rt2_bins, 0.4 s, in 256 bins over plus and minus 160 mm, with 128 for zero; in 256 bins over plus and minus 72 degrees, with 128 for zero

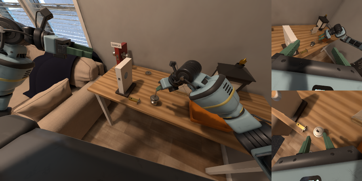R 564 -37 198, 39 33 -86, 57 -82 -5, 41. L 464 296 420, 45 -80 -39, -80 -56 21, 110. Base. Camera 146 20 576, 68 17 -71, 24 -97 0

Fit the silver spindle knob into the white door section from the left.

0 126 132 112 122 128 122 159 128 128 128 128 128 128 0 128 128 128
